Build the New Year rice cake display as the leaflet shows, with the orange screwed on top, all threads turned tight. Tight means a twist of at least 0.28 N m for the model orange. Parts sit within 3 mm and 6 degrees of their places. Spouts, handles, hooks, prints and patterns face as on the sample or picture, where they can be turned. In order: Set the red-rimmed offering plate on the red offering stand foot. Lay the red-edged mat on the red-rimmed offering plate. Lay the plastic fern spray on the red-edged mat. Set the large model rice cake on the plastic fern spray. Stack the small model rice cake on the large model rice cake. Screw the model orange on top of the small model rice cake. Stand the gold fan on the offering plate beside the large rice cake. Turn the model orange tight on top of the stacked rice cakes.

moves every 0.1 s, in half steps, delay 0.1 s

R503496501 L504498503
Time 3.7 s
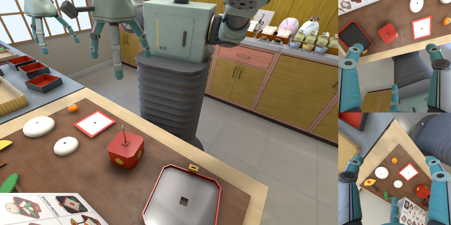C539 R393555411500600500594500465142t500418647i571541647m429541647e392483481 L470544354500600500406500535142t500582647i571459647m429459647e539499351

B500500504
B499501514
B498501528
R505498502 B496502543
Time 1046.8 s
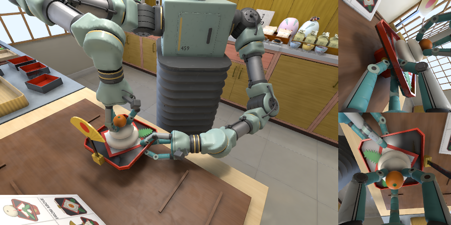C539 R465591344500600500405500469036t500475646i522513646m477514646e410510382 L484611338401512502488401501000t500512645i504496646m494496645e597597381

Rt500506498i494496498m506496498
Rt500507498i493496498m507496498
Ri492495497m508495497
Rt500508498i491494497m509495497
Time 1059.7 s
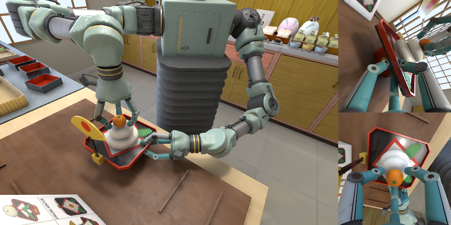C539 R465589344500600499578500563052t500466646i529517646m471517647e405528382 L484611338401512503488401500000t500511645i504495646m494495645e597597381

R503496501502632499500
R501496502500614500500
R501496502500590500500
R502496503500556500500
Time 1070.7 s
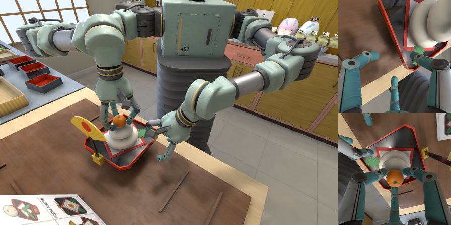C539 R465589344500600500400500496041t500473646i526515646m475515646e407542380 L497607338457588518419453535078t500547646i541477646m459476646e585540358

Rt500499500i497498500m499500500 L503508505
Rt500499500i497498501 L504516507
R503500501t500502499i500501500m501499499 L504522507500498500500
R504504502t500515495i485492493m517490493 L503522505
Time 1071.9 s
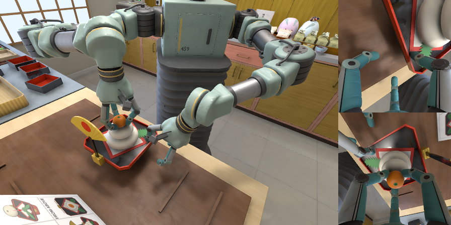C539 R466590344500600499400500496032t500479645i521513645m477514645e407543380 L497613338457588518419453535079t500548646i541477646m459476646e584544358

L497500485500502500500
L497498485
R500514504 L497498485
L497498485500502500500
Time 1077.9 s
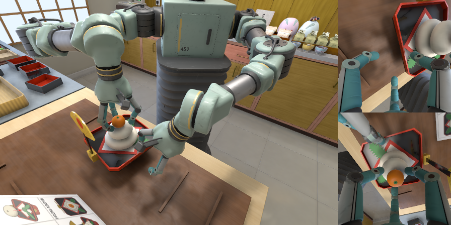C539 R465589343500600500400500496053t500465646i530517646m470518646e407542380 L492605326458588522421453540079t500548647i541477646m459476646e570541359

R500498500500540500500t500511497i486492496m514492496
R500498500500572500500t500503500i497498500m503498500
R501496502500594500500t500512497i486492495m514492495
R502496503500610500500t500496502i505504502m496502502
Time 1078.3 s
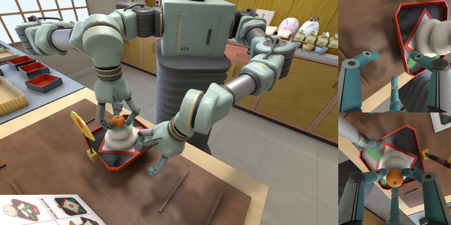C539 R465589343500600500402500520040t500471645i524513645m476515645e406541380 L492605326458588521421453540079t500548647i541477646m459476646e570541359

R504496502500614500500i506505502m495501502
R504496502500600500500t500493502i507506503m493502502
R504498502500580500500t500497501i503502501m497501501
R502498503500550500500
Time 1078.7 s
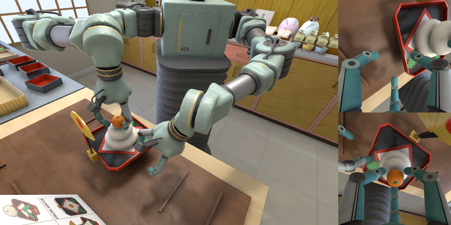C539 R465589343500600500430500571050t500468647i529517647m471516647e406537380 L492605326458588521421453540079t500548647i541477646m459476646e570541359

Ri499499499m501499499
Rt500501499
hold
hold
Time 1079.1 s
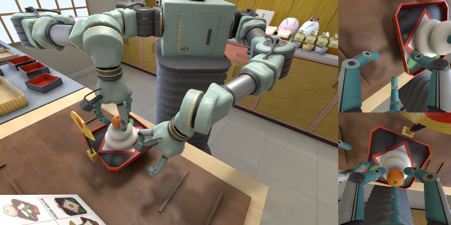C539 R465589343500600500442500582048t500468646i528516646m472516646e406536380 L492605326458588521421453540079t500548647i541477646m459476646e570541359

hold
L504498502500498504500t500492500i493504500m507504500
L507500500502496511500t500488500i490506500m510506500
L511502498504494521500t500488500i490506500m510506500
L513506499507492529500t500492500
L515510497509490537500t500490497i488507497m512507497
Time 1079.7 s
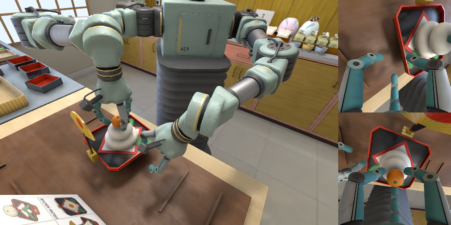C539 R465589343500600500442500582048t500468646i528516646m472516646e406536380 L493606326452585522424448538057t500536647i532482646m468481647e573543359

L515512497514488544500t500497500i498501500m502502500
R501496502 L515512497514486548500t500492498i491505498m509505498
L513512499516486551500t500482494i479512491m521512491
L510512501516486551500t500497499i495502499m505503499
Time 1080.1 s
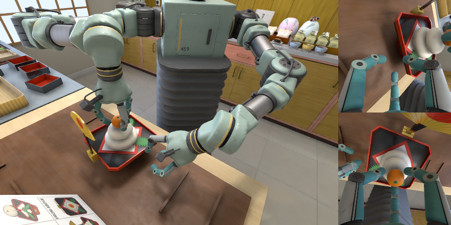C539 R465589343500600500442500581048t500468646i528516646m472516646e406536380 L494607325432570523436428528039t500528645i524486645m476486645e583553359

L508514502517488553500t500507503i507496503m493496503
L504516507519488552500t500512504
L499516510519490552500
L496514512519490547500e486578533
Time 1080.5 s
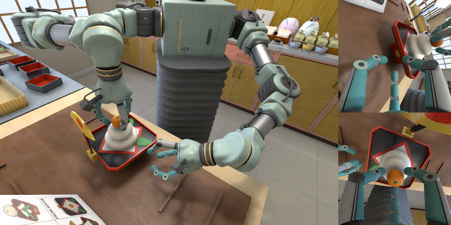C539 R465589343500600500442500581048t500468646i528516646m472516646e406536381 L494609325414545524458411517042t500530646i525486646m476486646e590568363

L490512514518492546500e473568532
L486508516516494540500e463554528
L482508516512496533500
L478504514507498522500
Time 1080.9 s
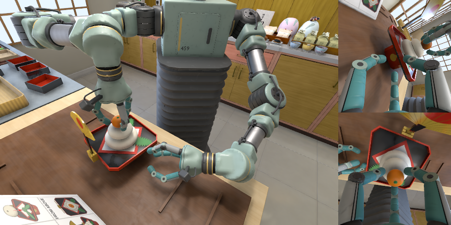C539 R465589343500600500442500582048t500468646i528516646m472516646e406535381 L492611326405520523481402506045t500531646i526485647m474485647e588580369

L474500512503498512500
L473498510
L472498511
L473498513
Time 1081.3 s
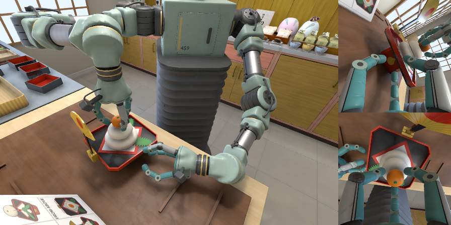C539 R465589343500600500442500581048t500468646i528516646m472516646e406535381 L488611328403512523488401503045t500531646i526485647m474485647e583584371

L473496513
L472496511
L473496510
L475496509
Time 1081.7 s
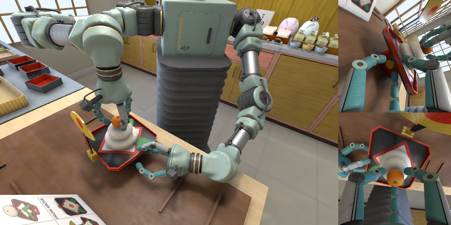C539 R465589343500600500442500581048t500468646i528516646m472516646e406535381 L483612329403512523488401503045t500531646i526485647m474485647e580585371

L478496510
L484496508
hold
hold
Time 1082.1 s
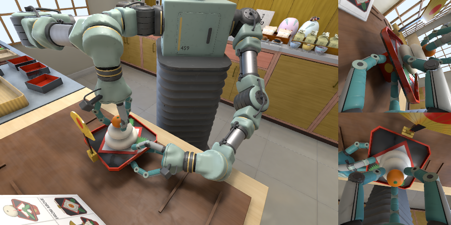C539 R465589343500600500442500581048t500468646i528516646m472516646e406535380 L479612330403512523488401503045t500531646i526485647m474485647e577585371

hold
Lt500497500i496502500m504502500
Lt500496500m504503500
Lt500496500i496502500m504503500
L502494503t500496500i496502500m504503500
Lt500496500i496502500m505502500
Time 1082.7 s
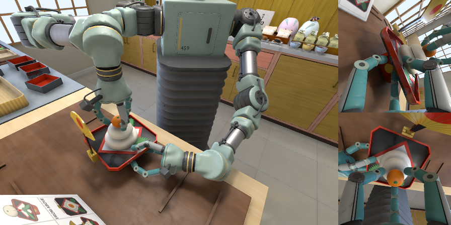C539 R465589343500600500442500581048t500468646i528516646m472516646e406535380 L479612330403512523488401503037t500527646i523487647m477487647e577585371

Lt500496500i496503500m505502500
L502496503t500496500i496503500m505502500
Lt500496500i496503500m505503500
Lt500496500i495502500m505503500
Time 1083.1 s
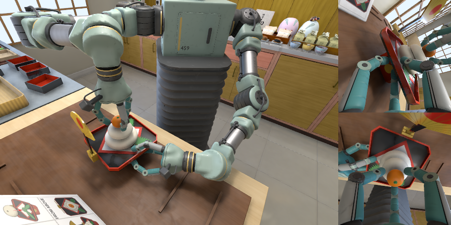C539 R465589343500600500442500581048t500468646i528516646m472516646e406535380 L479611330403512523488401503027t500522646i519489647m482489647e577585371

Lt500496500i495502500m505503500
Lt500496500i495502500m505503500
Lt500496501i495503500m505503500
Lt500496501i495503500m505503500
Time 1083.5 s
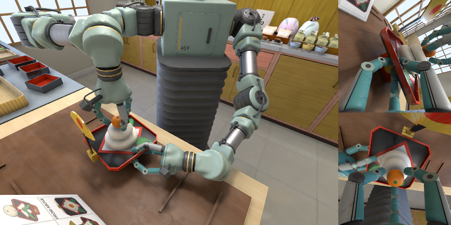C539 R465589343500600500442500581048t500468646i528516646m472516646e406535380 L479611330403512523488401503015t500517646i513492647m488493647e577585371

Lt500497500i495503500m505503500
Lt500500499i495503499m505503499
Lt500501499i495503499m501501499
Lt500497499i498501499m502502499
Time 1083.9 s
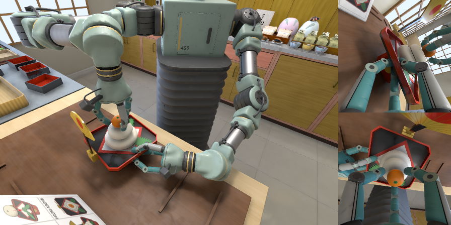C539 R465589343500600500442500581048t500468646i528516646m472516646e406535380 L479611330403512523488401503007t500515647i508495647m493495648e577585371

Lt500488495i490506493m511507493
Lt500478489i478513482m524514481
Lt500470481i468519469m534520467
Lt500470480i467520467m535521465
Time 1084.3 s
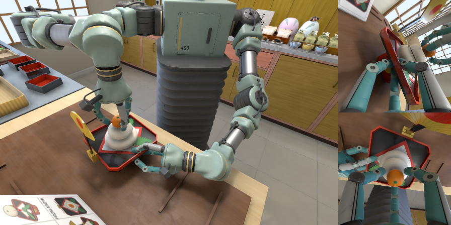C539 R465589343500600500442500582048t500468646i528516646m472516646e406535381 L479611330403512523488401503002t500514646i506496646m494496646e577585371

L502496503
Lt500471480
hold
L502494503
hold
L500494504
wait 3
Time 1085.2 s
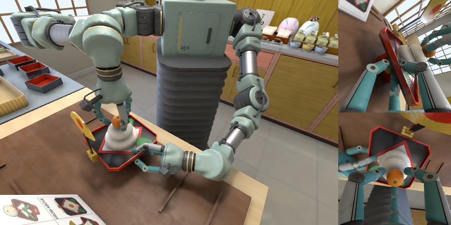C539 R465589343500600500442500581048t500468646i528516646m472516646e406535380 L479611330403512523488401503000t500512646i505496645m495496646e577585371

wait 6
R501500502
R501502502
R501506502
R501508502
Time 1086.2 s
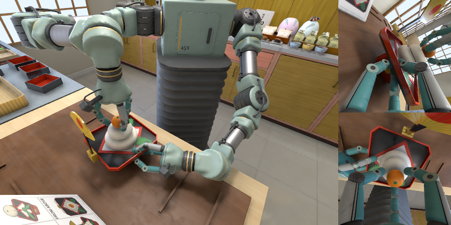C539 R465589343500600500442500581048t500468646i528516646m472516646e406535381 L479611330403512523488401503000t500512646i505496645m495496646e577585371

R501510502
R501510502
R501510502
R502508503
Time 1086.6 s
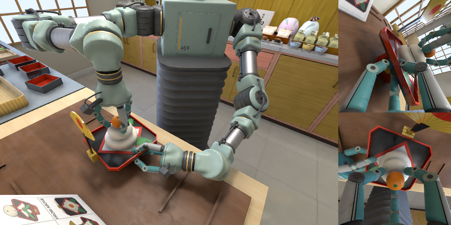C539 R465591343500600500442500581048t500468646i528516646m472516646e406537381 L479611330403512523488401503000t500512646i505496645m495496646e577585371

R502508503
R501508502
R501508502500496500500m501500501
R501506502500492500500m502500501
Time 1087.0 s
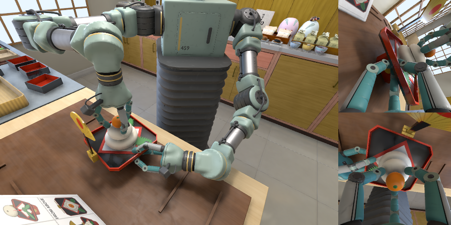C539 R465592343500600500442500581050t500468646i529517646m470517646e406537381 L479611330403512523488401503000t500512645i505496645m495496646e577585371

R501506502500486500500t500503499i495497499m505498499
R504504502497482499500t500505499i492495498m509496497
R502504503497478499500
R502504503500478500500
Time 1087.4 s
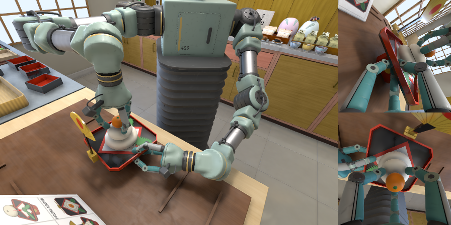C539 R465592343500600500436500577051t500469646i530518646m469517647e406538381 L479611330403512523488401503000t500512645i505496645m495496646e577585371

R502504503500480500500
R501504502500482500500
hold
hold
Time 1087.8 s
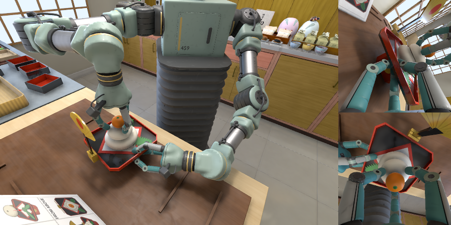C539 R465592343500600499428500570051t500469646i530517646m470518646e406538381 L479611330403512523488401503000t500512645i505496645m495496646e577585371

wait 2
R504498502
R505492504
R505488504
R505484504500504500500
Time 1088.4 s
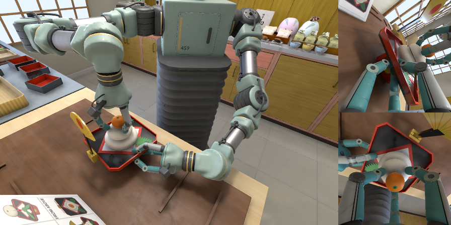C539 R465592343500600499427500569050t500470646i530517646m470518646e406538381 L479611330403512523488401503000t500512645i505496645m495496646e577585371

R503486505500522500500m505497499
R502488503500546500500t500495501i504502502m496502502
R502490503500580500500i505503502m494502502
R502492503500572500500t500496501i505504502m495502502
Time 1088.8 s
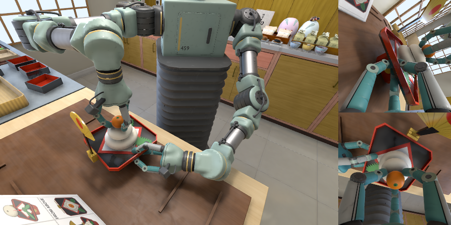C539 R465590343500600500434500575040t500472645i525514645m476515645e406537381 L479611330403512523488401503000t500512645i505496645m495496646e577585371

R502496503500548500500i502501500m498501500
Ri500500499
Ri499500500m501500500
hold
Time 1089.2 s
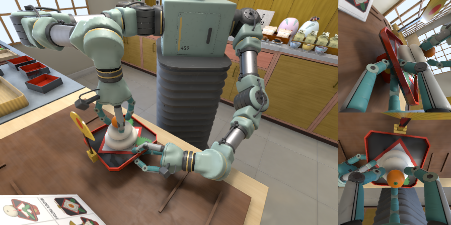C539 R465590343500600500461500592049t500468646i528516647m472516646e406535381 L479611330403512523488401503000t500512645i505496645m495496646e577585371

hold
R502496503500514500500
R502496503500536500500
R502496503500568500500
R501496502499596498500
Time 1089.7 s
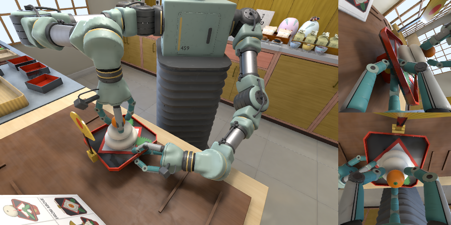C539 R465590343500600500467500594048t500468646i528517647m472516647e406534381 L479611330403512523488401503000t500512645i505496645m495496646e577585371

R501496502499616498500
R501496502500626500500
R502496503500630500500
R504498502500632500500
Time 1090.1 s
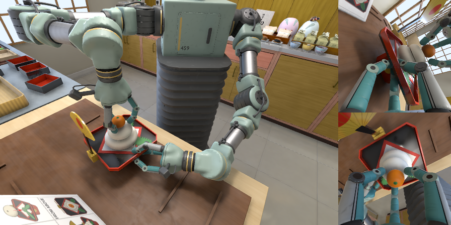C539 R465590343500600500524500597048t500468646i528517647m472516647e406531381 L479611330403512523488401503000t500512645i505496645m495496646e577585371

R504498502500632500500
R502498503499632498500
R501496502499632498500
R501496502499630498500
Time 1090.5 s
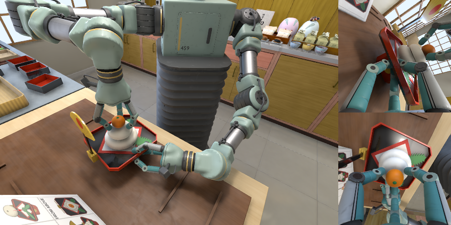C539 R465590343500600500583500556048t500468646i528517647m472516647e406527381 L479611330403512523488401503000t500512645i505496645m495496646e577585371

R502496503502616499500
R502496503502596499500
R502500503500564500500
R501504502500536500500
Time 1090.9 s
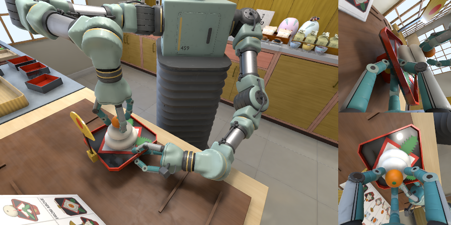C539 R465590343500600500600500493048t500468646i528517647m472516647e406523382 L479611330403512523488401503000t500512645i505496645m495496646e577585371

R501508502
R502510503
R502512503
R502514503
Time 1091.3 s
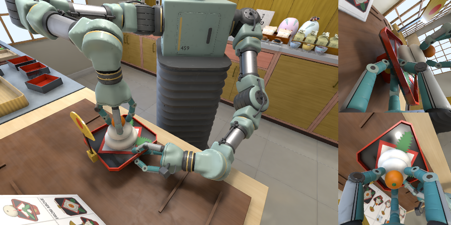C539 R465591343500600500597500477048t500468646i528517647m472516647e407523382 L479611330403512523488401503000t500512645i505496645m495496646e577585371

R502516503i500499500
R501522502
R501524502i498499499m501499500
R499526503
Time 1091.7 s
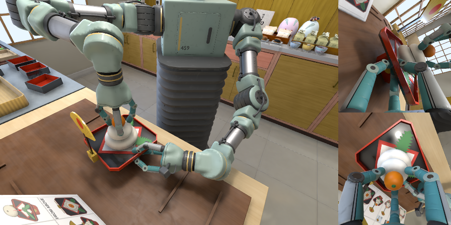C539 R465592343500600499597500477051t500467646i530517647m471517647e407524381 L479611330403512522488401504000t500512645i505495645m495496646e577585371

R499526503502494499500t500502501i496498499
R499526503502486499500m503498499
R499526503502474499500i495497499
R499526503502462499500t500503501
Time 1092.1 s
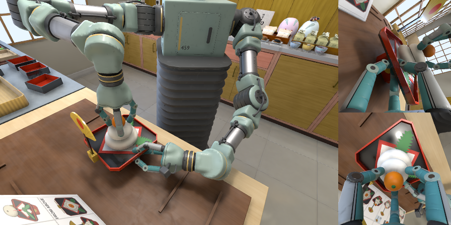C539 R465593343500600499598500479053t500466646i530518646m470517647e407524381 L479611330403512522488401503000t500511645i505495645m495496646e577585371

R499526503502454499500i495496500m505498500
R499524503502450499500t500504501i494496500
R499524503502450499500m506498500
R499526503502448499500i493495500
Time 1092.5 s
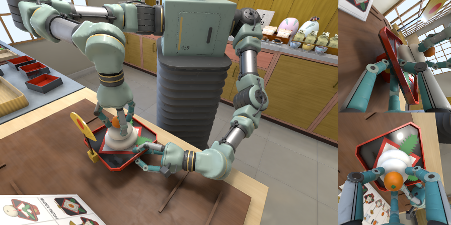C539 R465593343499600500600501500053t500466646i530518647m470517647e407525381 L479611330403512522488401503000t500511645i505495645m495496646e577585371

R499526503501448497500t500505501m507497499
R499526503501448497500i493494499
R499526503502448499500i492494499m508497499
R499526503502448499500t500505500i492493498
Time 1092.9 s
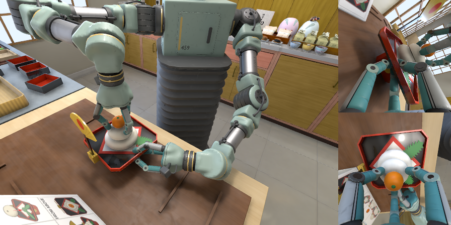C539 R465592343499600499596501527053t500467647i530518647m470517647e406527381 L479611330403512522488401503000t500511645i505495645m495495646e577585371

R499526503502448499500i492492498m509497498
R499526503502448499500i491492498m509496498
R499526503502448499500t500505500i491491498m510496498
R499526503503448498500
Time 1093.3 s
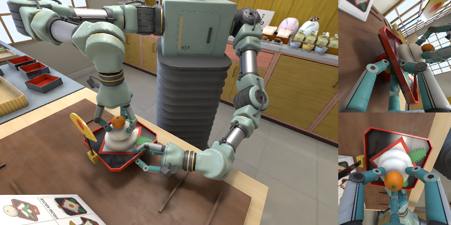C539 R465592343499600499585501552053t500467647i530519647m470517647e406528381 L479611330403512522488401503000t500511645i505495645m495495646e577585371

R499526503503454498500t500506499i490490497
R499526503503462498500m511495497
R500526504502474499500i489490497
R500526504502484499500i488489497m511495497
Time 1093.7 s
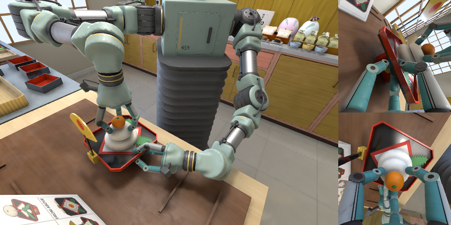C539 R465592343500600499570501572053t500467647i530518647m470517647e406530381 L480611330403512522488401503000t500511645i505495645m495495646e577585371

Ri488489496m512494497
Ri487489496
Rt500507499i487488496
Ri486488496m513494497
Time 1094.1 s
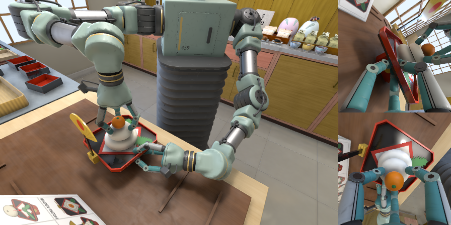C539 R465592343500600498565501576053t500467647i531518647m470517647e406530381 L480611330403512522488401503000t500511645i505495645m495495646e577585371

Rt500500499i492492497m507498498
R499520503t500490499i500496498m498503498
R499514503t500478499i510502499m488509499
R498506501t500466499i521510501m476516500
R500494500t500463498i528515501m469518500
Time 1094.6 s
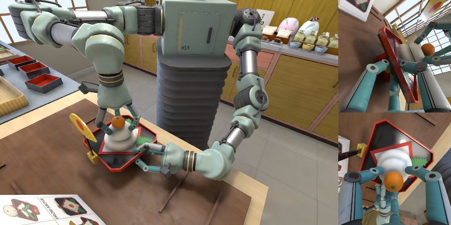C539 R465593343500600499565501576062t500458646i533517645m468519645e406531381 L479611330403512522488401503000t500511645i505495645m495495646e577585371

R502482503t500483500i523515500m479511500
R503480505t500498501i511509499m491504500
R503484505i502504499
Rt500504501m501499500
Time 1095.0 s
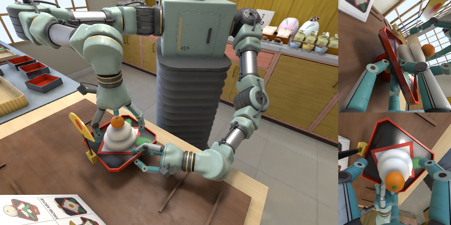C539 R465593343500600500565500576124t500428646i560533647m440535647e406530381 L479611330403512523488401503000t500511645i505495645m495496646e577585371

hold
hold
hold
R501500502
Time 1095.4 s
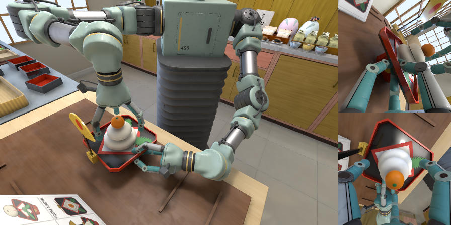C539 R465592343500600500565500576120t500432647i559534646m441534647e406530381 L479611330403512523488401503000t500511645i505495645m495496646e577585371

hold
R502504503
R502504503
R502506503
R501506502
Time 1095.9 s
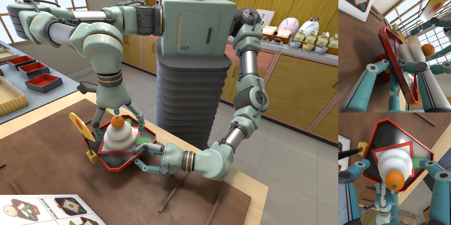C539 R465593343500600500564500576120t500432647i559534646m441534647e406530381 L479611330403512523488401503000t500511645i505495645m495496646e577585371

R501506502
R502504503
hold
hold
